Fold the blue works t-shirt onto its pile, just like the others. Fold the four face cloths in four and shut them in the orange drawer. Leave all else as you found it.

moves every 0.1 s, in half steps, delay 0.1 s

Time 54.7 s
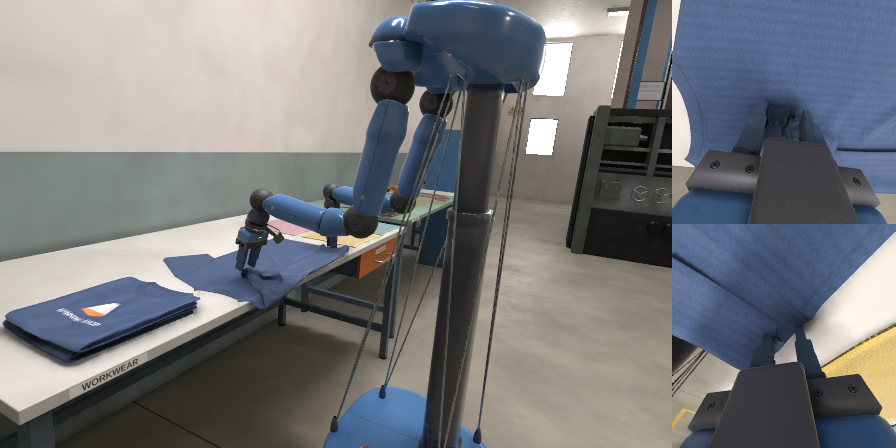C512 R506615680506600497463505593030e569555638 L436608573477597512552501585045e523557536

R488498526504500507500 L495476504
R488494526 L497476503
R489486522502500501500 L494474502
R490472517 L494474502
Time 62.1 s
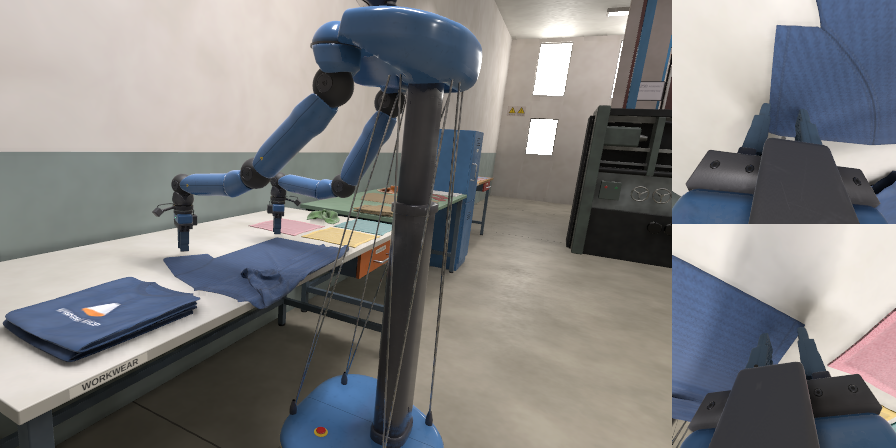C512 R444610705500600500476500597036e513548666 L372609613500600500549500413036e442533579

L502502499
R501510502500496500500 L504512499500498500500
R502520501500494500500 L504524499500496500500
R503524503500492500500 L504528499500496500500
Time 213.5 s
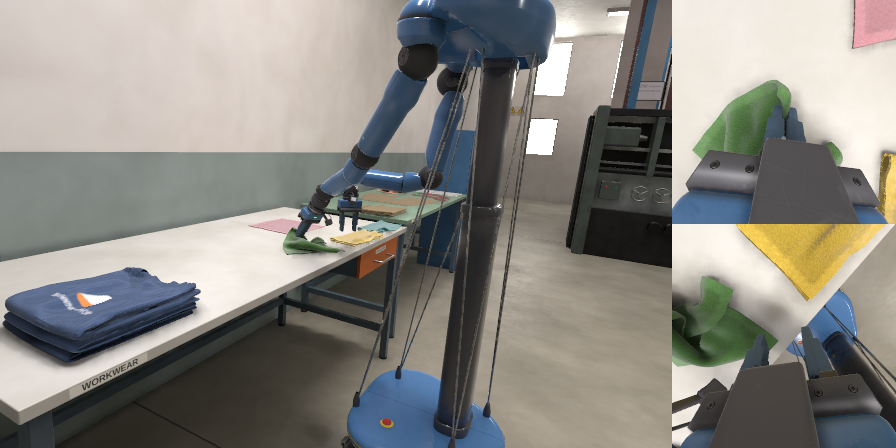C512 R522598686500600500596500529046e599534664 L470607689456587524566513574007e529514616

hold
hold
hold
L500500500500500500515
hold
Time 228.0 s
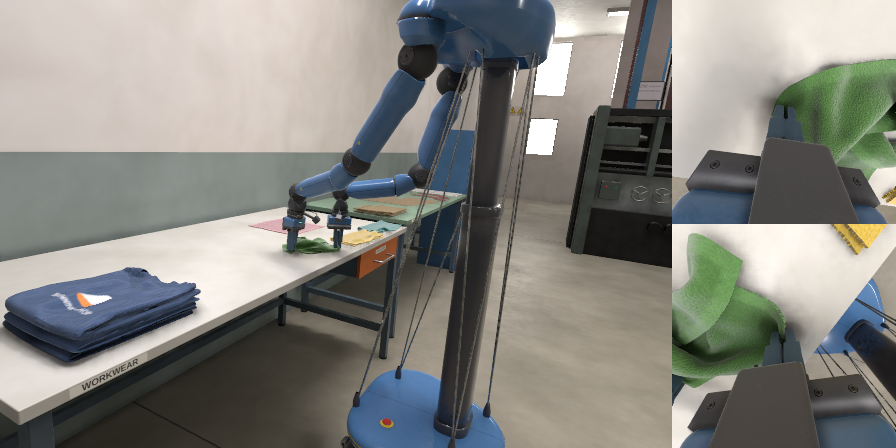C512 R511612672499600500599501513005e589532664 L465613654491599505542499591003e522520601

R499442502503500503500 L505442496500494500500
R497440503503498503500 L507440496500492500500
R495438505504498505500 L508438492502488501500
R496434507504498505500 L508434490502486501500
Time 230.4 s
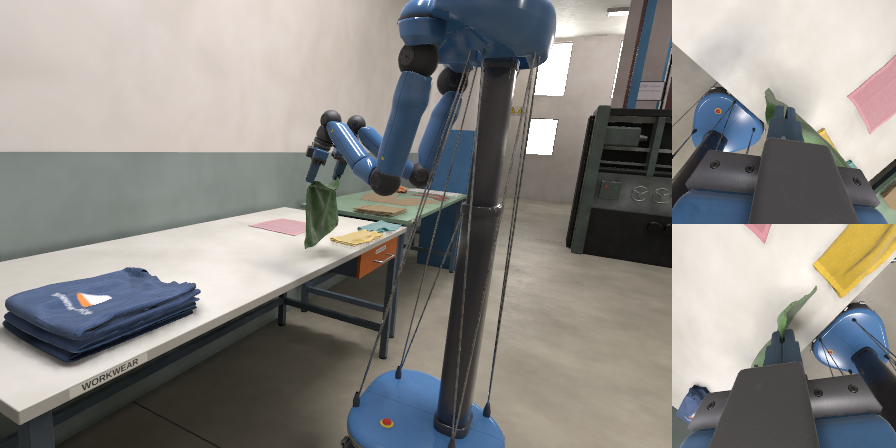C512 R505543681471595515592523532005e588532664 L481543637471595515483479596003e544532581

hold
hold
hold
hold
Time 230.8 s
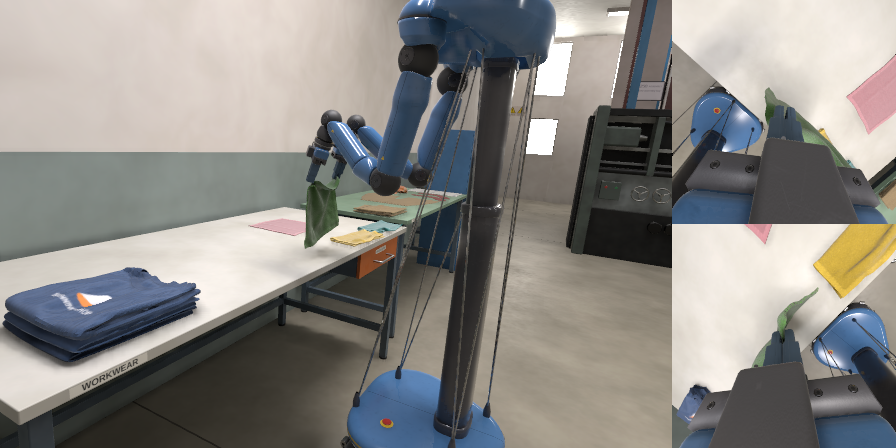C512 R505543681471595515592523532005e588532664 L481543637471595515483479596003e544532581

hold
hold
hold
hold
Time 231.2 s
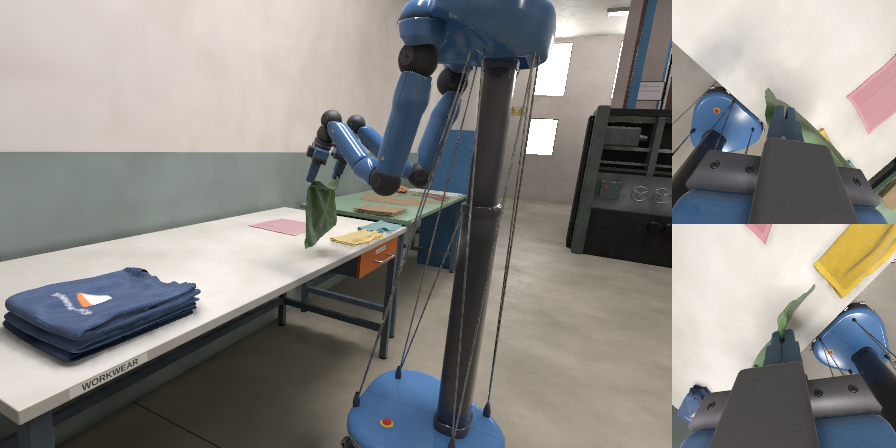C512 R505543681471595515592523532005e588532664 L481543637471595515483479596003e544532581

hold
hold
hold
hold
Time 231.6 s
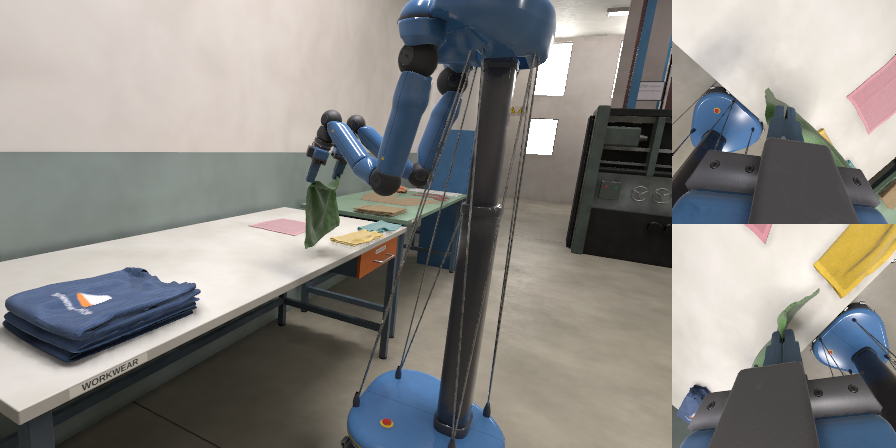C512 R505543681471595515592523532005e588532664 L481543637471595515483479596003e544532581

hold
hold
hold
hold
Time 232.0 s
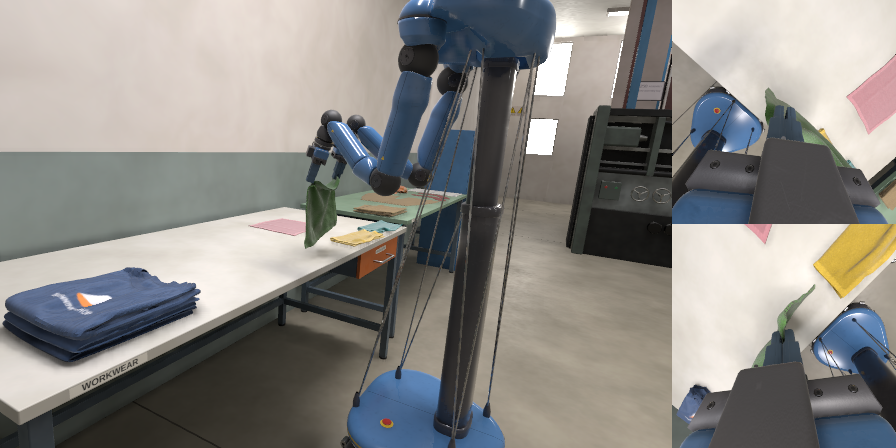C512 R505543681471595515592523532005e588532664 L481543637471595515483479596003e544532581

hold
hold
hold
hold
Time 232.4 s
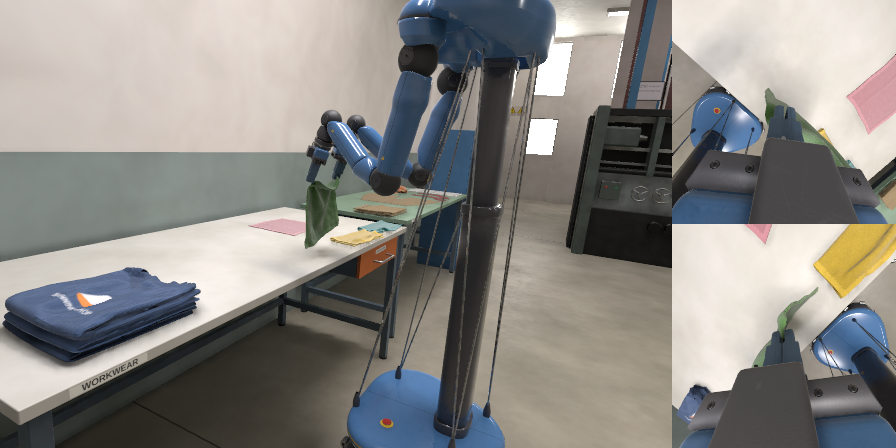C512 R505543681471595515592523532005e588532664 L481543637471595515483479596003e544532581

R505500496 L505498496
R512500492 L512498491
R523500485 L521500484
R532500479 L532500479500498500500
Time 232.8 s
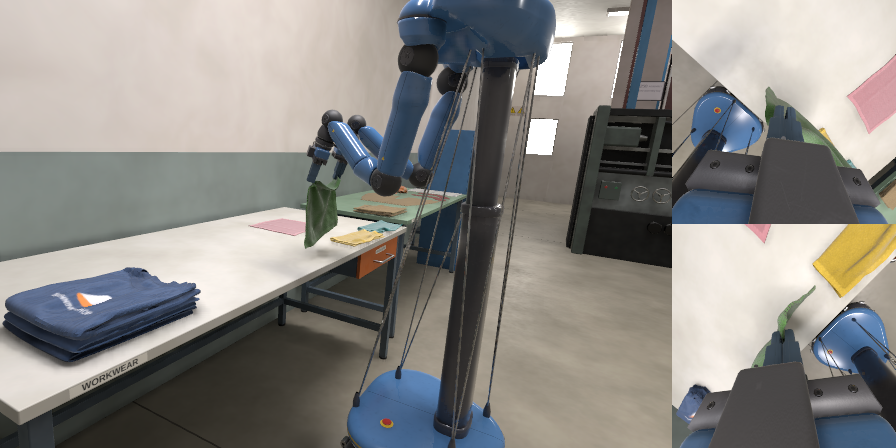C512 R506543680471595515592523532005e589532664 L482543636471595515483479596003e545532580

R542504472 L542500472
R551508467 L551500465502496499500
R556512464 L554500462
R558518461499498498500 L556500462
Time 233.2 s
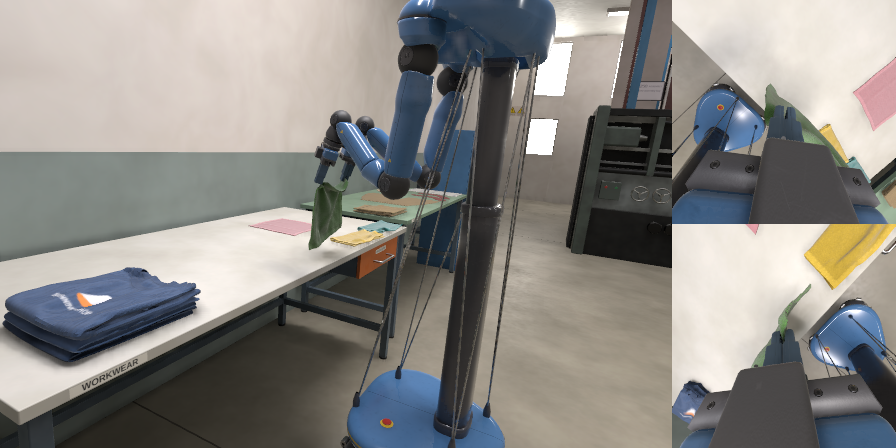C512 R514544675471595515592523532005e597534662 L490543630471594515481479596003e551534573

R555522464 L554502462499498498500
R550526470 L549502466
R543530474498500499500 L544506471
R539534477497500497500 L539514475499498498500
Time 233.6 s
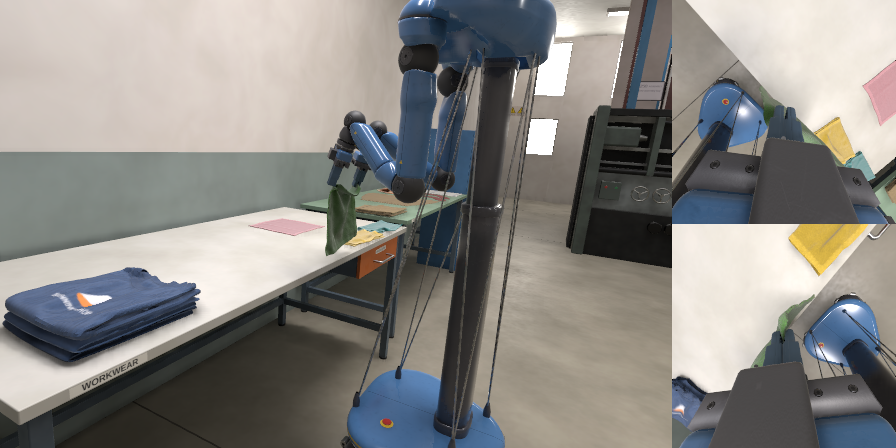C512 R526549667472595515592522532005e611534662 L502543622471595515480478596003e560534563

R536542480496500495500 L535530476499498496500
R533550483496500493500 L530544479498500494500
R522554488495498491500 L521550486496500493500
R511554493495498491500 L511550493496500493500
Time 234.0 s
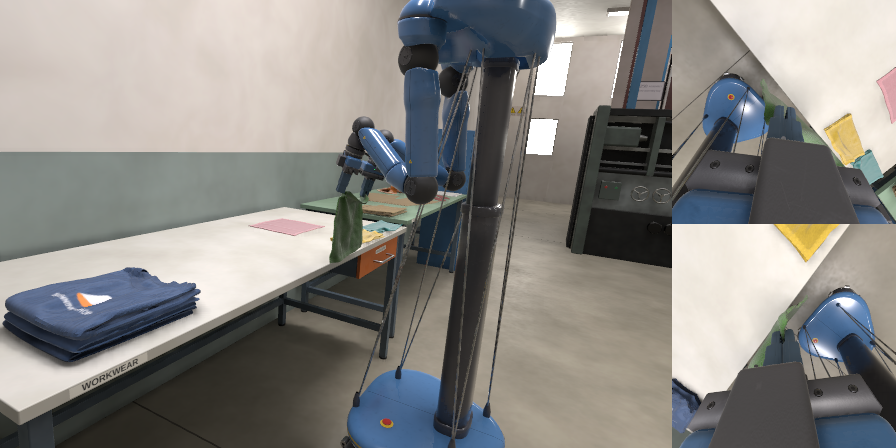C512 R534558662476596513593519531005e621533663 L510549617474595514479480596003e568533553

R500552500495500491500 L500550500496500493500
R491548505496500493500 L491550505496500493500
R485542506496498495500 L486544508498500492500
R484536509496500495500 L484538509498500492500
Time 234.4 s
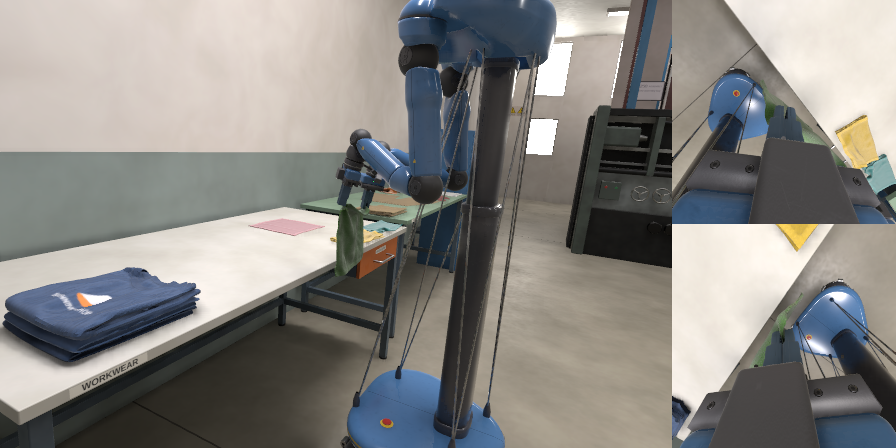C512 R535570661482598510594514531005e622533663 L510560616479597511478484596003e569532552

R478528512498500494500 L478530512496500495500
R475522513 L471524514496500495500
R469518517499500498500 L464522518
R462514521498500499500 L456520522499500496500
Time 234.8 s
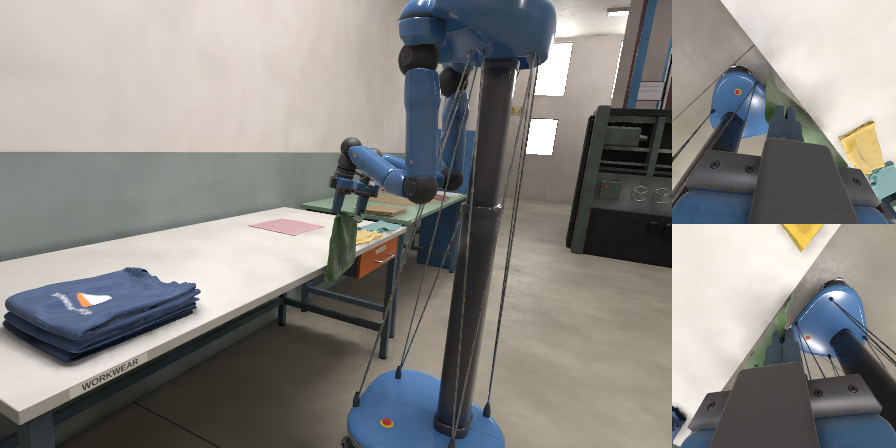C512 R530576664485599508594511531005e617534662 L506568619484598509478488597003e566533557

R457512524 L451516526497500497500
R455512525499500498500 L447516527497500497500
R452512523 L448516529
R452510523 L447516527499498498500
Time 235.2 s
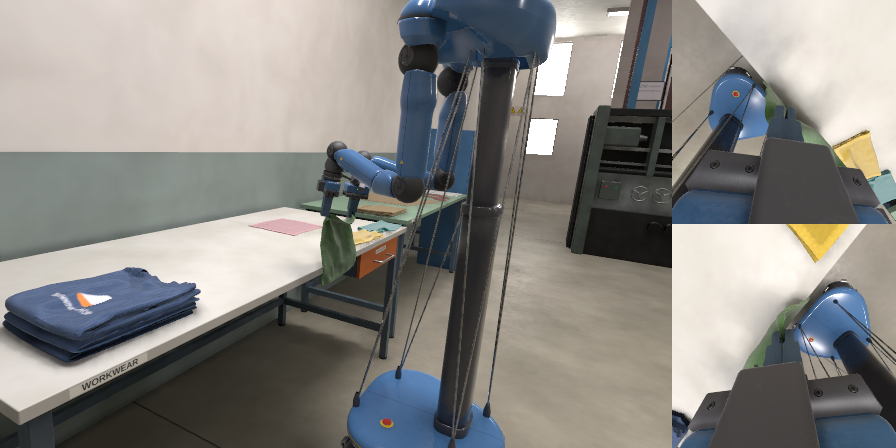C512 R521580669487599506595511531005e608534662 L495572624487599507478490597003e558534566

R456512522 L449516526
R458514522 L451516526
R460514521 L455518525500500500500
R460514521 L455518525
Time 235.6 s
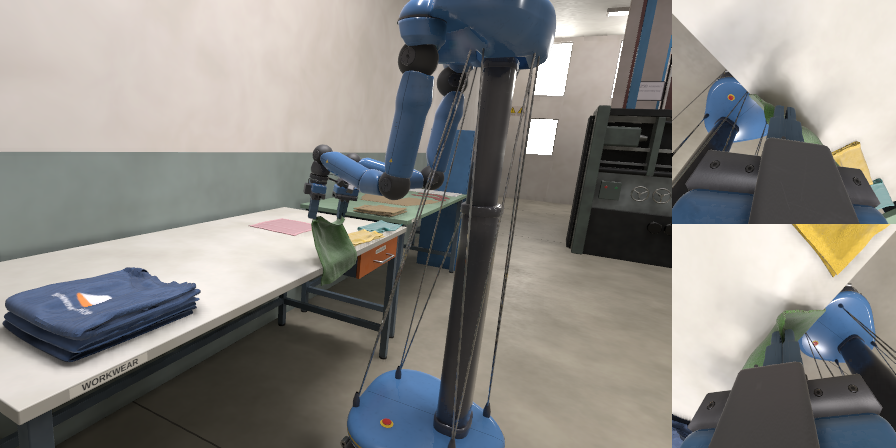C512 R511583674487599506595511531005e598534663 L484576631488599507477491597003e549533574

R460516521499500498500 L454520523
R460516521 L454520523
R460516521 L455520525
R458516522 L455520525
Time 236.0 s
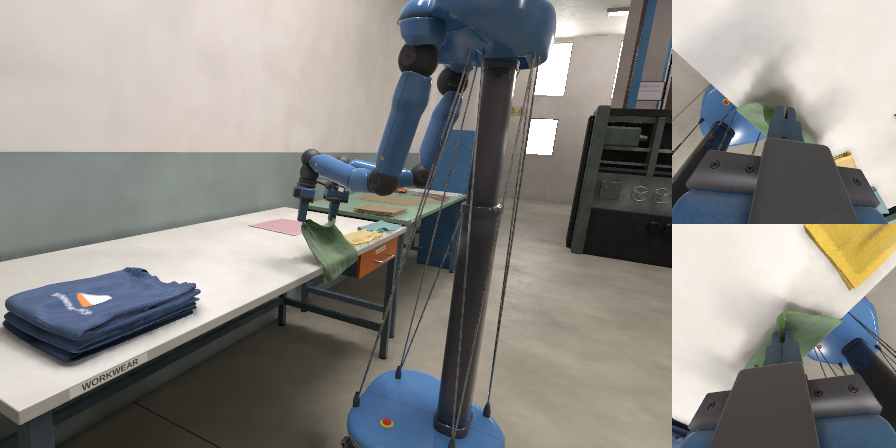C512 R502586679488599506595510530005e589532664 L474581636488599507477491597003e541532581

R460516521 L454520523
R462516521 L454518523
R465516518 L458516522
R469514517 L464516518
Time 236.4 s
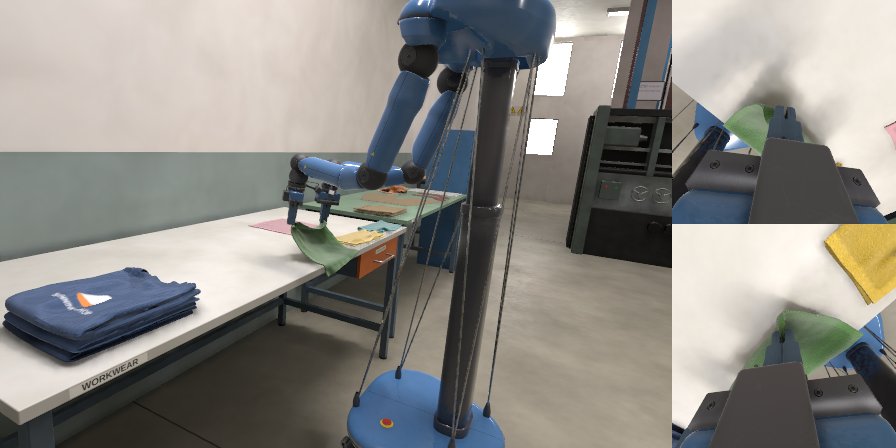C512 R493590684488599506595510530005e579529667 L464585641488599507477491597003e532528587

R475510513 L473512514
R480508510 L480508512
R489506505 L486506508
R493502504 L491504505
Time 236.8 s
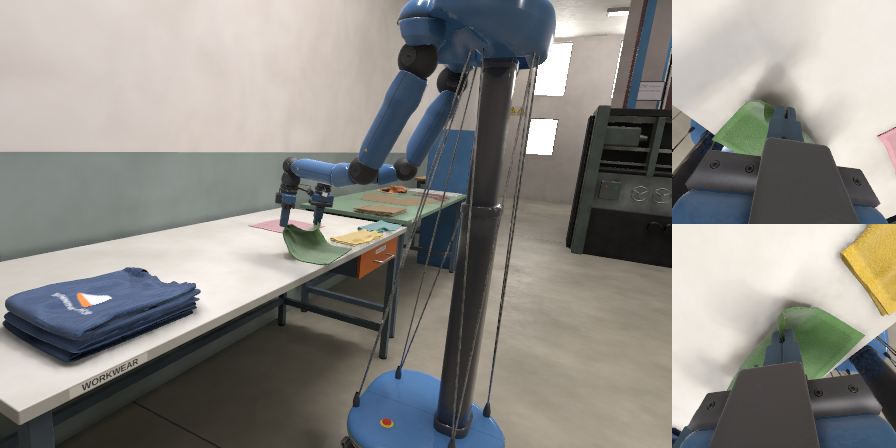C512 R488593687488599506595510530005e573527668 L457588645488599507477491597003e526525591

hold
hold
hold
hold
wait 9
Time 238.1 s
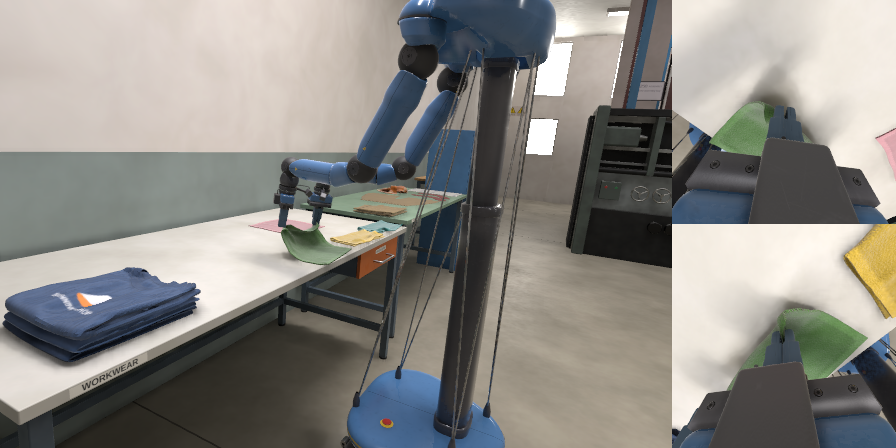C512 R487594688487599506595510530005e572526669 L456589646488599507477491597003e525524592

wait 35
R498502501 L499502498
R496504501502498499500 L499506496
R492508502 L496512495500498500500
R490514503502496499500 L496518493
R490518503 L494522493500496500500
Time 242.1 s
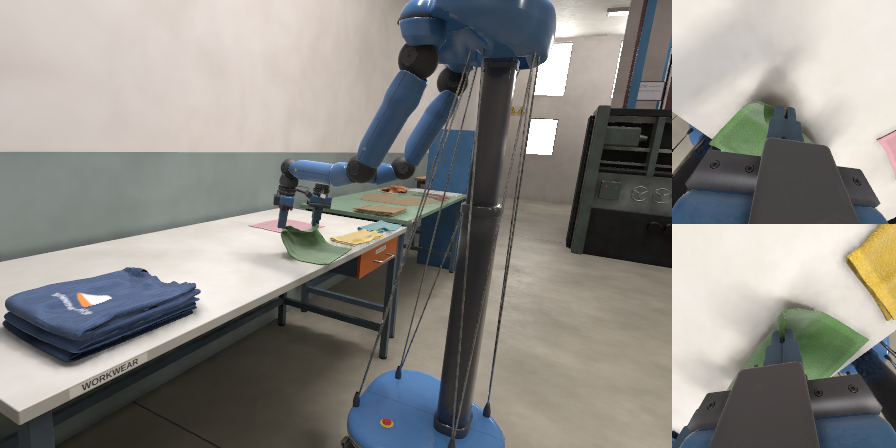C512 R486595688487599507595510531005e571526669 L455591645488599507476491597003e525524592

R494520500499496498500 L495526491500496500500
R498520499 L499526490500496500500
R502518499500496500500 L506526490499496498500
R512516497499496498500 L514524490499496498500
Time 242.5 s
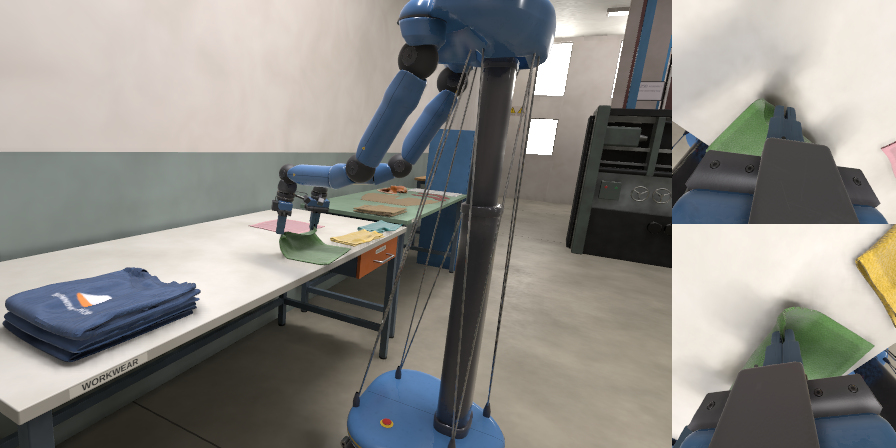C512 R484599688488599506594509534005e568524669 L454596643488599506474491596003e524524592

R519516493499498496500 L523522485499496498500
R521514492499498496500 L529520484499496496500
R523512492499498496500 L533516483498496494500
R524510489498498494500 L536512482496496495500
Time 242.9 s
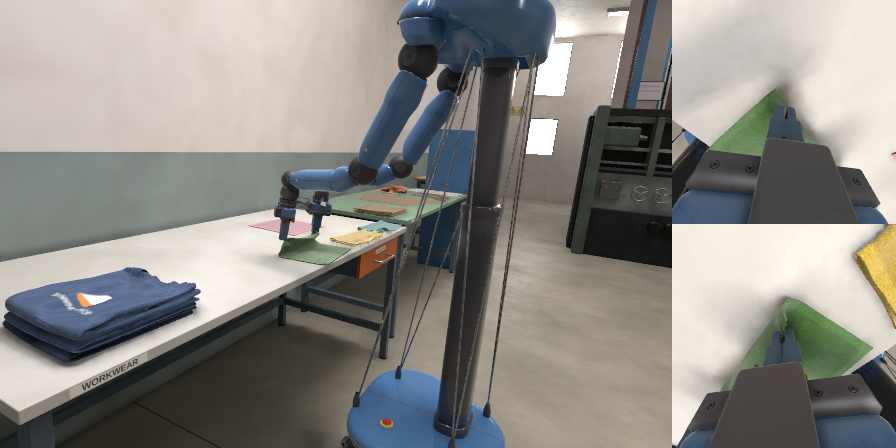C512 R487603687490599505593508535005e569525669 L459601640490599506471492595003e527526590

R526508489498498494500 L538510481
R530506490498498494500 L543508482497498497500
R534506489496498495500 L547506483498498494500
R534506489496498495500 L549506482498496494500
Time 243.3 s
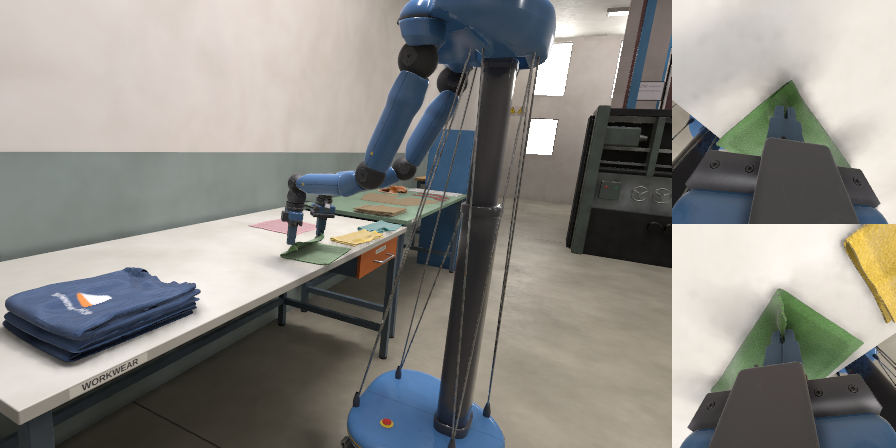C512 R493605685493600504593505536005e573527668 L467604637493600504469494595003e533529586

R532506489498498494500 L549506482496496495500
R530506490498498494500 L547508483496498495500
R528508490498498494500 L543510484496498493500
R526510491496498493500 L543510484496496493500
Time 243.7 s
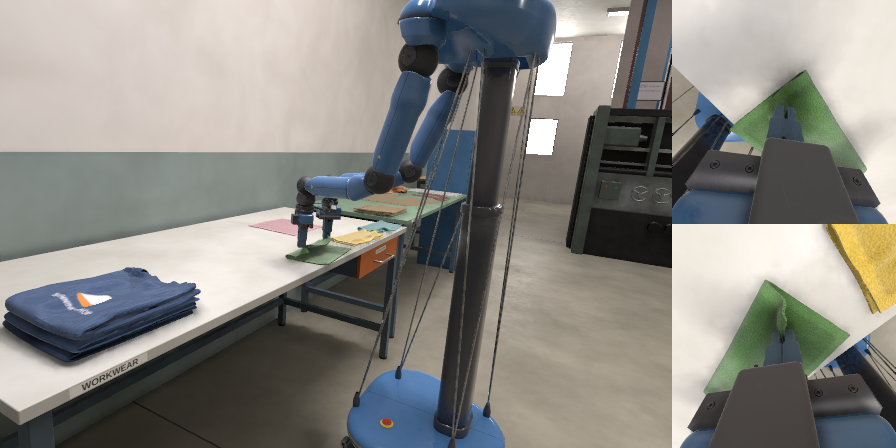C512 R500606682497600502593502537005e578529667 L478605633496600502466497594003e540531581

R525510491496496493500 L543510484496496493500
R525510493496496493500 L543514484496496493500
R527510493498496492500 L539514485496496493500
R525512493498498492500 L538512486496498493500
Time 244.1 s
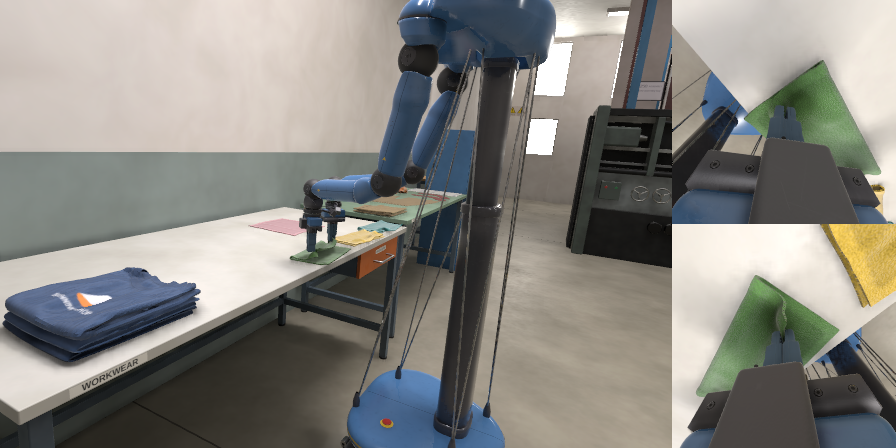C512 R506609680501600499592499539005e581530667 L487608629502600499464502593003e545533578

R521512494498498494500 L536512486498500494500
R521512494498500494500 L534516487499500496500
R521512494498500494500 L532516487497500497500
R517510495 L526514489497500497500
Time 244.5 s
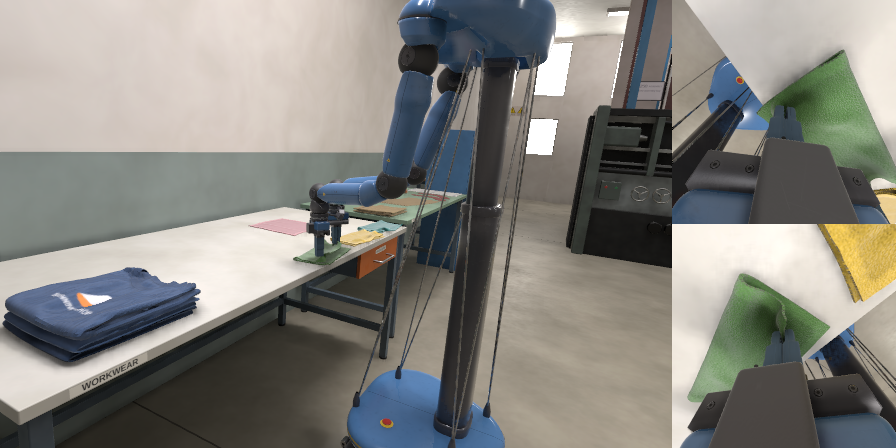C512 R511611678506600497592496540005e583530666 L495611626506600497463505593003e549533575

R514508496 L518510491
R510506499499500498500 L513508494499500498500
R506504500 L507504496
L503502497
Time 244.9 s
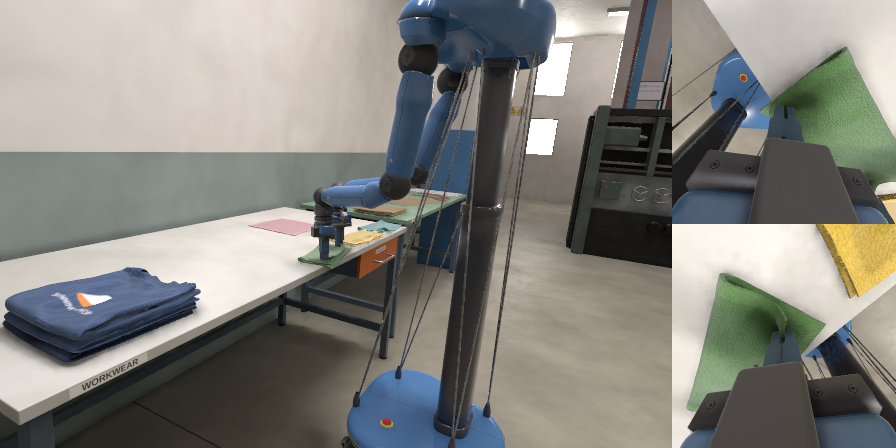C512 R514613678507600496591495540005e584531666 L499613624507600496463506593003e551534573

hold
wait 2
R500500500500500500513 L499500498498500501515
hold
L500500500500500500500
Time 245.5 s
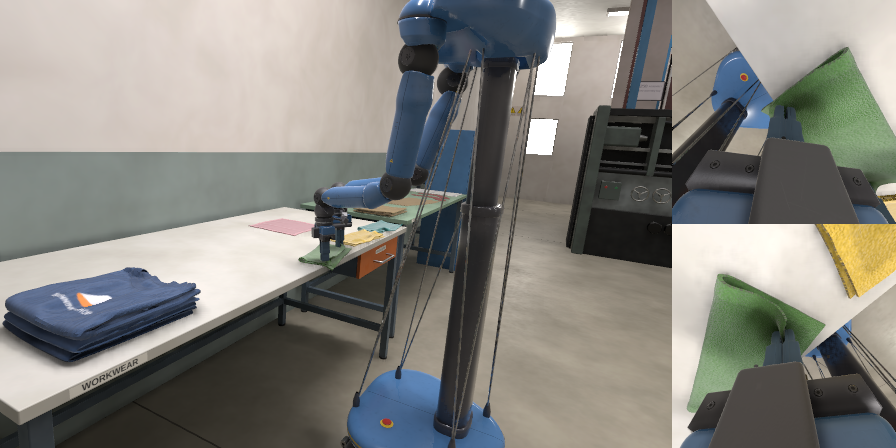C512 R514614677507600496592495540005e584531666 L500614624508600496463507593003e551534573

hold
L500498500
hold
R500498500500500500516 L502500499500500500516
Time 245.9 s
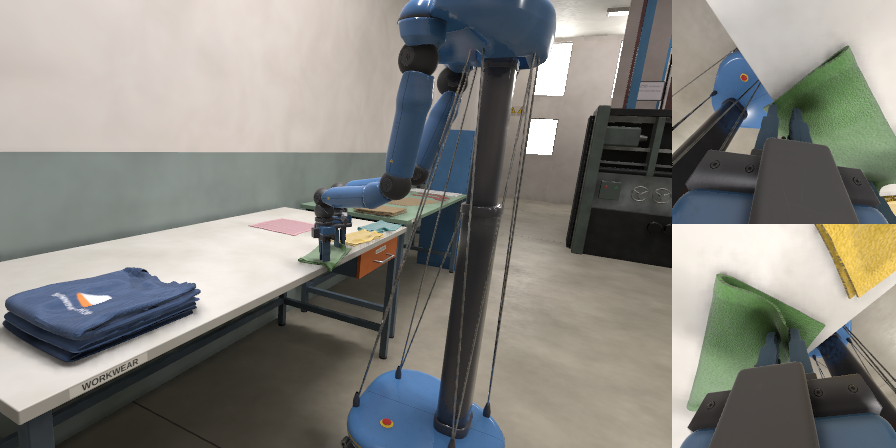C512 R514614678508600496592495540018e584531666 L500614624508600496463507593018e551534573

hold
hold
hold
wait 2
R500496500 L500496500
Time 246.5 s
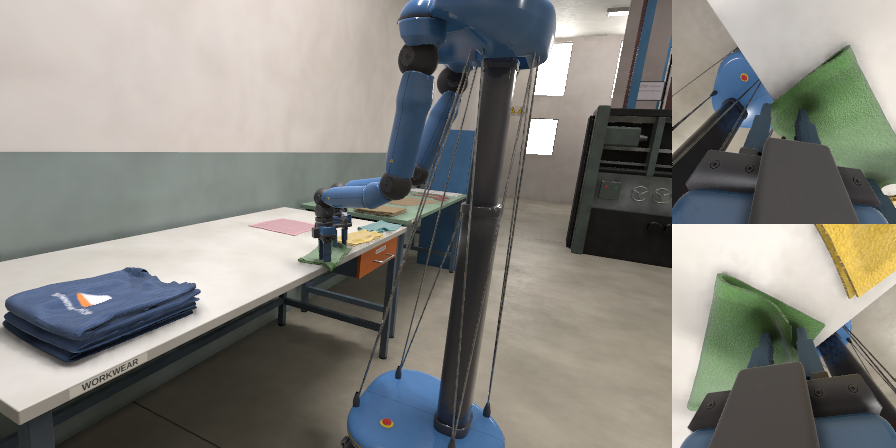C512 R514614678508600496592495540034e584531666 L500614624508600496463507593034e551534573

R502490499 L499490498
R502482499501500502500 L498480499501500502500
R502472499501502504500 L498470499501502504500
R504466501503502503500 L498466501
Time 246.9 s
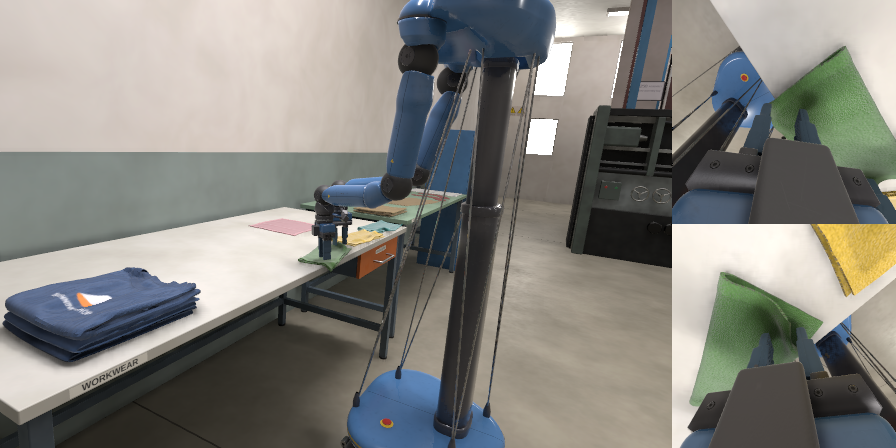C512 R514611678507600496592495540034e586531666 L500611624507600496463506593034e552534572

R504464501503502503500 L498464501503502503500
R495464505503502503514 L489464505504502505514
R483466513504504505500 L475466513502504506500
R469468523505504505500 L457466524500504508500
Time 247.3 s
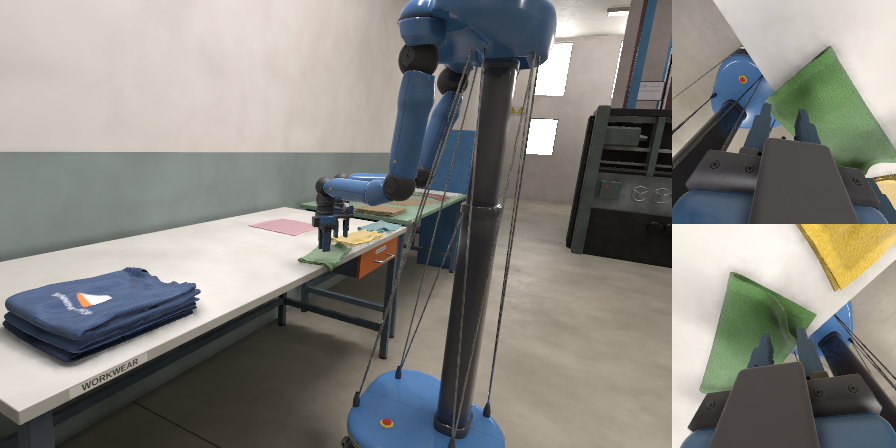C512 R514603678504600498592497538035e589532665 L498603624503600498465503594034e553534571

R457470531508504506500 L443468534500502508500
R449474535508506506500 L433472541500502508500
R446478538505506505500 L431478542500504508500
R446482538505504503500 L431482542500504508500
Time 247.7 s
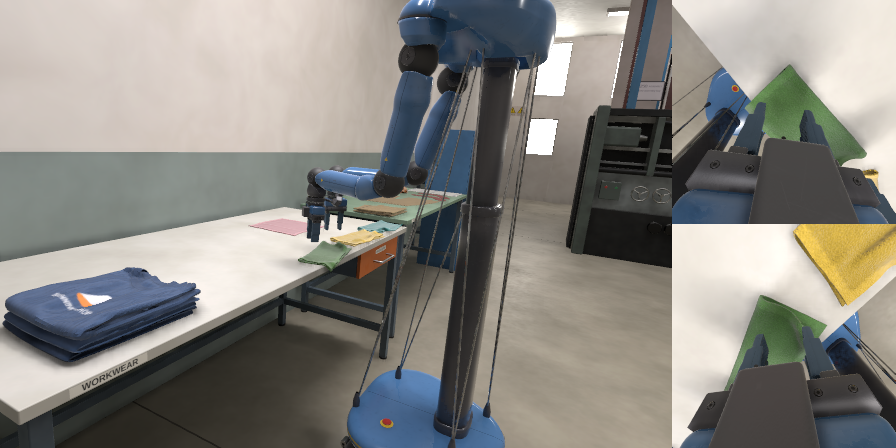C512 R504597685499600503594500534048e584531667 L485596632497600498467501594048e546533577

R449486535507504502500 L430486540500502506500
R449488535507504504500 L429490542500502506500
R446490538505504505500 L427490545498502507500
R444492538505504503500 L425492545498502507500
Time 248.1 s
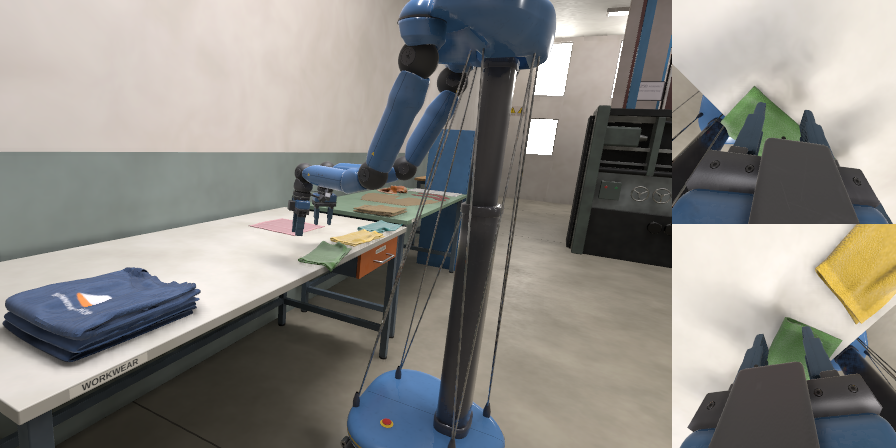C512 R493594693497600508595500531048e573527670 L469594642492600498469500595048e534529588

R444494538504504501500 L425494545499502504500
R453496534504504501500 L436496538499502504500
R467496524 L454496527
R484498511 L475496515
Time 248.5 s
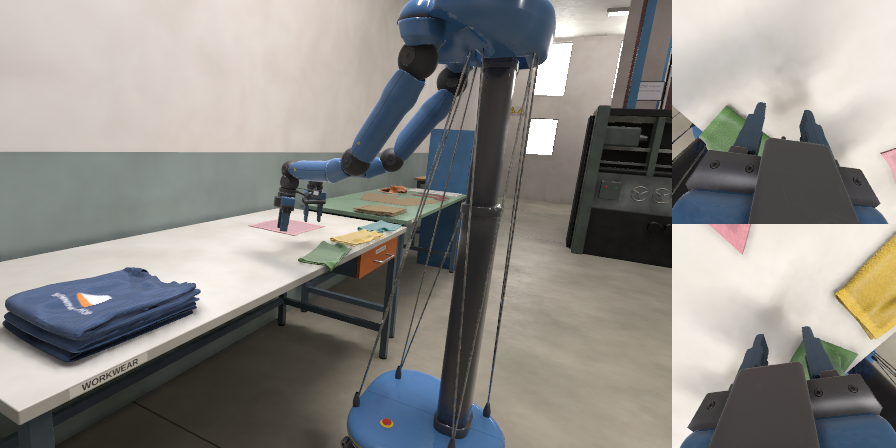C512 R481593701497599511596500528048e560519674 L454593651489599496471500596048e521519600

R495498504502500501500
L502498499
hold
hold
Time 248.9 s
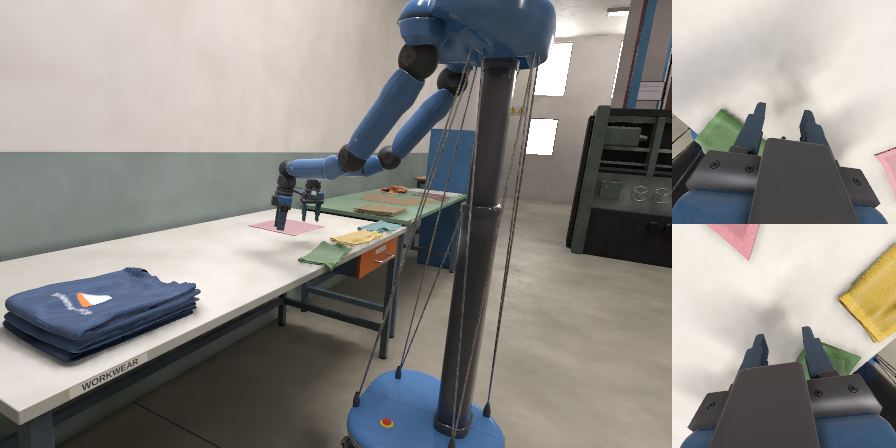C512 R480593702496599512596500528048e558517675 L453593652488599497471500596048e517517602

R500500500
hold
L499500502
hold
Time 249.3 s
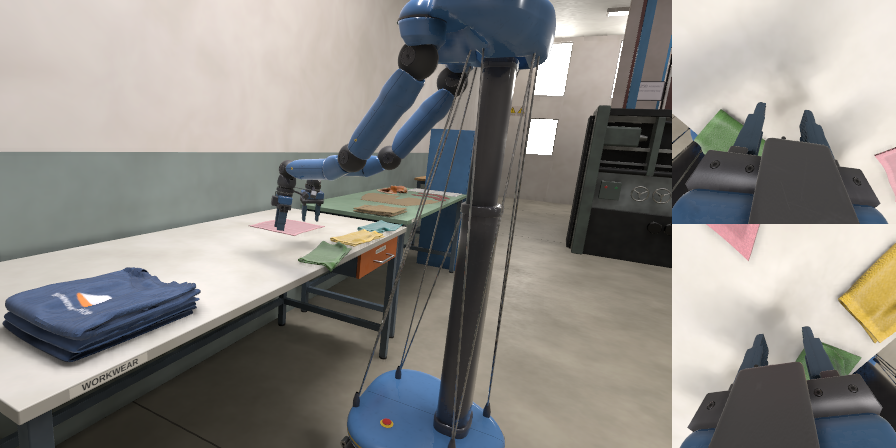C512 R480593702496599512596500528048e558518675 L452593652488599497471500596048e518517602

hold
hold
B501498500
B504491500
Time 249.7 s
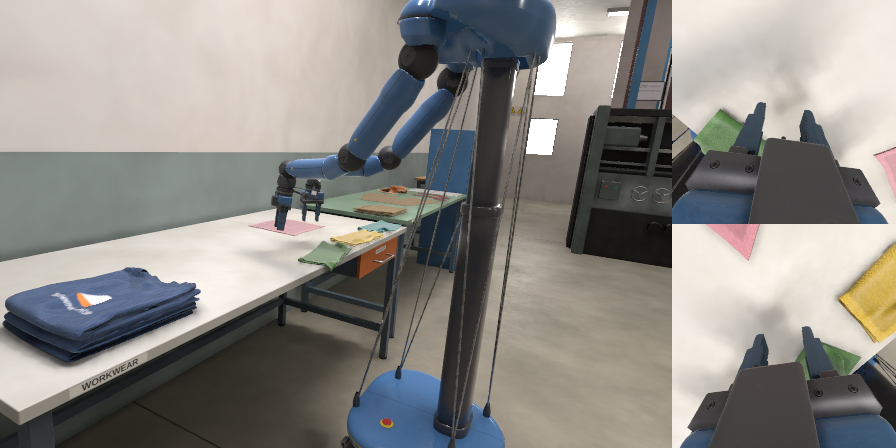C512 R480593702496599512596500528048e558518675 L452593652488599497471500596048e517516603

B508481499
B513470499
B517461499
B520453499
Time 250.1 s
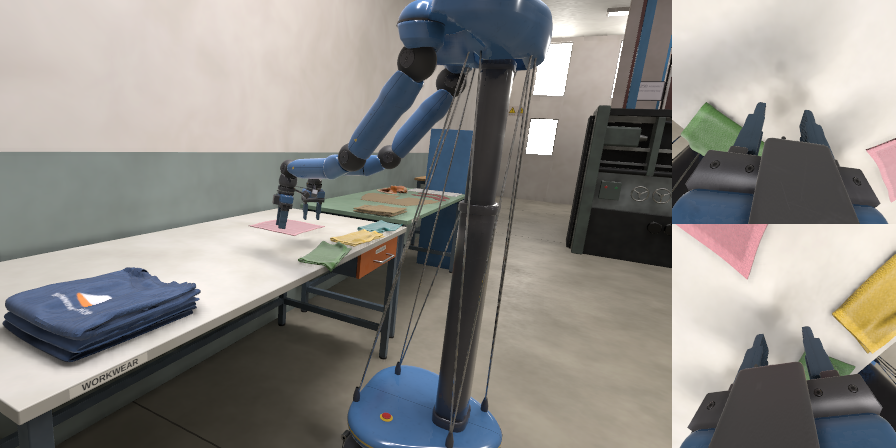C512 R481592712496599513596500528048e559518683 L453593662488599497471499596048e518516611

B522448498
B524443499
B525441499
L501500498 B525440499
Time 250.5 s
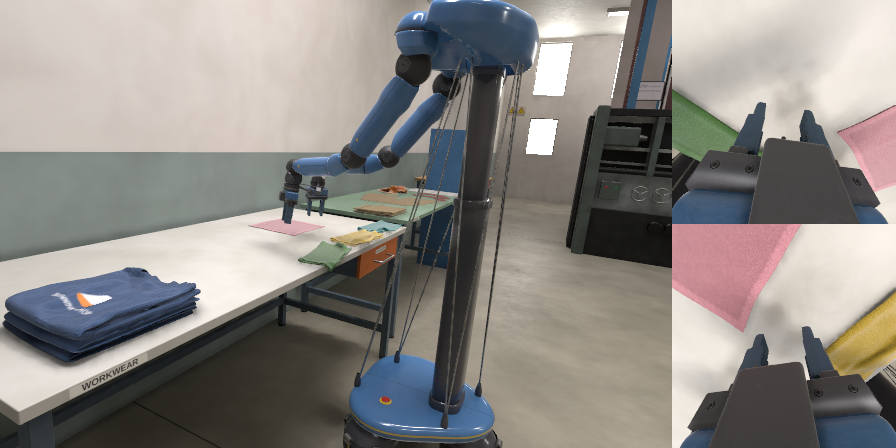C512 R484593739496599512596500528048e561518708 L456593690488599497471500596048e520516636

B525441498
B524443498
B522448498
B520454499
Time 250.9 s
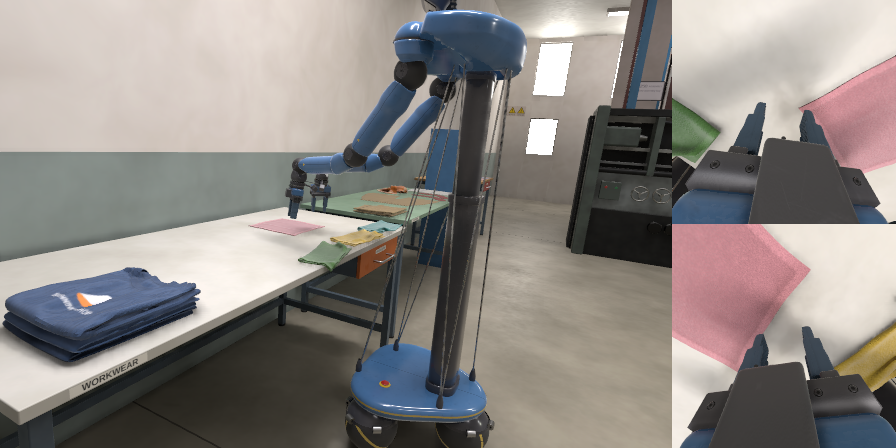C512 R487593768496599512596500527048e564518736 L459593718488599497472500596048e523516664

R501496496500500500500 B517461499
B513470499
B508481500
B504491500
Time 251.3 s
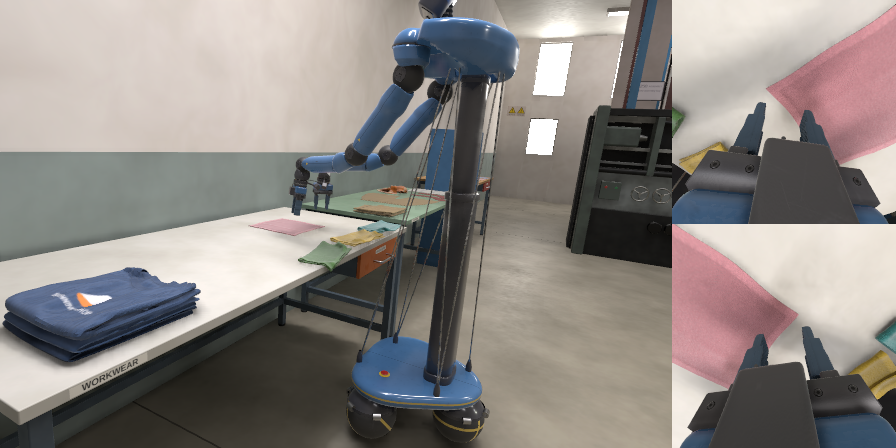C512 R489593786496599511596500527048e567518756 L461593736488599496472500596048e525516683

hold
hold
hold
R500500500
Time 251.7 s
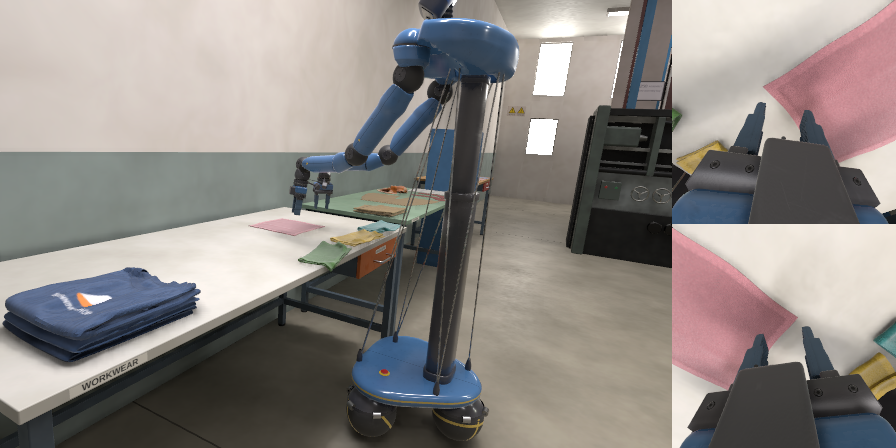C512 R489593786497599512596500527048e567518758 L461593736488599497472500596048e525516686

hold
hold
hold
hold
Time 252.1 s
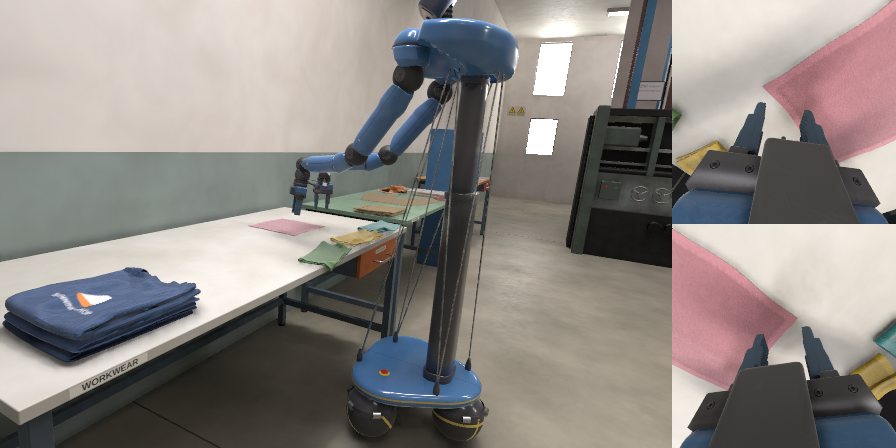C512 R489593787497599512596500527048e567518758 L461593737488599497472500596048e525516686

hold
R499500498 L499502498
R500512500e500514500 L500512500e500514500
R501530502e500532500 L501528502e500532500
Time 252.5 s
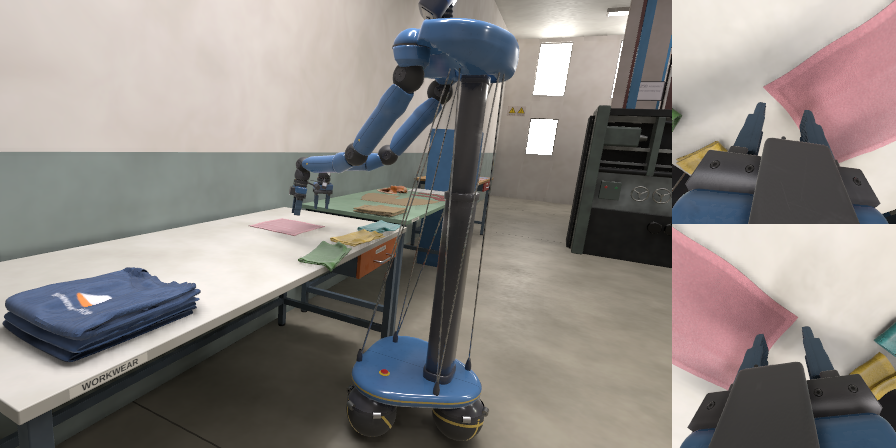C512 R489593786496599512596500527048e567518758 L461593736488599497472500596048e525516686

R502544501e500542500 L501542502e500542500
R500548500e498542501 L500548500e498540501
R500544500e498540501 L500546500e500540500
R500534500e502542499 L500536500e502542499
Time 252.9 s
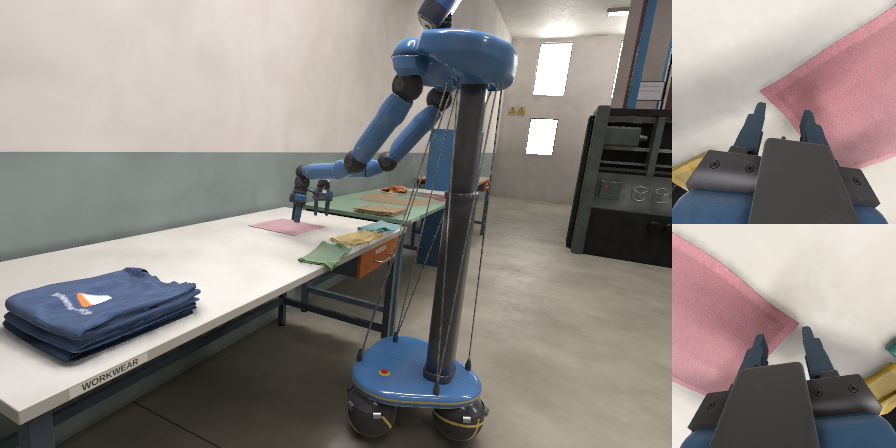C512 R490603786497599512596500527048e566525758 L461603737488599497472500596048e525524686

R500518500e502530499 L500518500e501532498
hold
L502498499
hold
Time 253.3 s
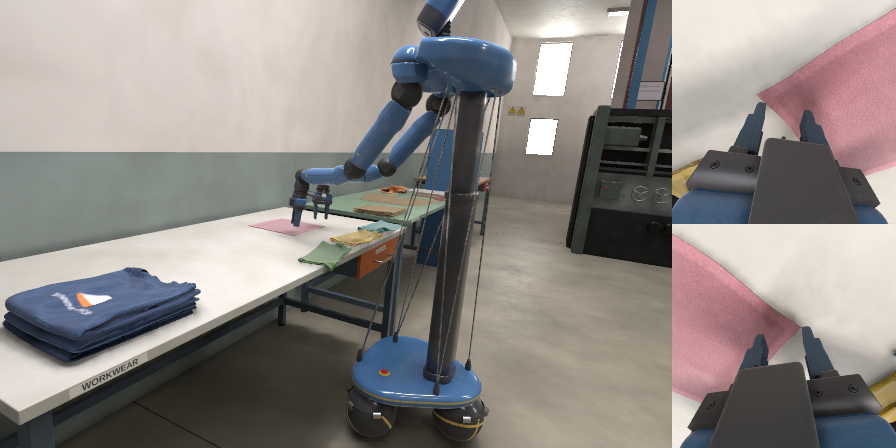C512 R489606786497599512596500527048e567532758 L461607737488599497472500596048e525530686

hold
R499502498 L499502498
R495514497 L495514497
R490528494498498499500 L492528494501500498497
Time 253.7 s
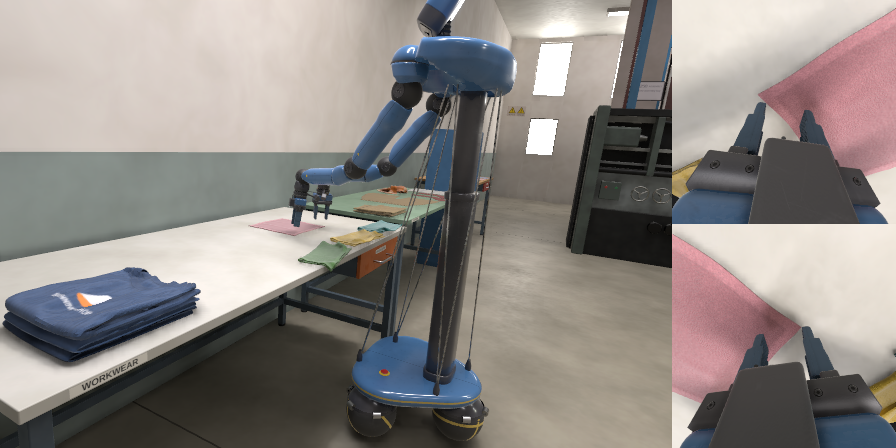C512 R489607786496599512596500527048e567531758 L461607737488599497472500596048e525530686

R486534494 L492532492501498496500
R486532494498498499500 L492530492
R493526496 L495526495
R499518498 L499518498
